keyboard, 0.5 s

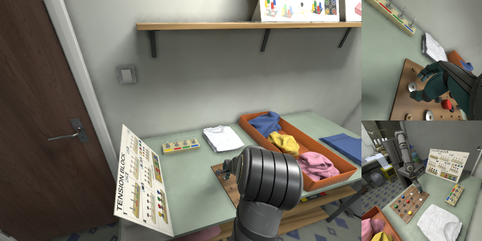R 226 637 477, 0 100 0, 14 0 99, 36, tips 13 15 105, 20 64 106, 5 64 105. Base. Camera 1482, 0 56 83, 100 0 0

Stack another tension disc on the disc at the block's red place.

> f13 x1
